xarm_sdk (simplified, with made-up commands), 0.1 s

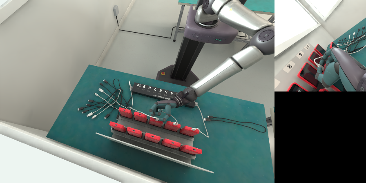R 699 -151 154, 99 -15 -5, -14 -99 9, 1, tips 18 35 106, 19 56 108, 7 45 63, -10 43 56, -22 42 51. Base. Camera 855 -161 754, -42 -18 -89, -29 96 -6
arm.set_servo_cartesian([698.7, -150.8, 154.5, 119.3, -83.9, 52.3])
arm.set_gripper_position(5)
arm.move_thumb(18.4, 34.8, 106.2)
arm.move_index(18.7, 55.8, 108.2)
arm.move_middle(6.8, 44.8, 62.6)
arm.move_ring(-10.4, 43.3, 56.3)
arm.move_little(-22.2, 41.6, 50.9)
base.move(0.0, 0.0, 0.0)

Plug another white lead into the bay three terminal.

arm.set_servo_cartesian([698.2, -151.0, 148.5, 145.5, -85.2, 22.2])
arm.set_gripper_position(0)
arm.move_thumb(17.3, 52.0, 97.7)
arm.move_index(23.5, 36.0, 92.1)
arm.move_middle(6.8, 44.9, 62.6)
arm.move_ring(-10.6, 43.4, 56.2)
arm.move_little(-21.6, 41.8, 51.5)
base.move(0.1, 0.1, 0.0)
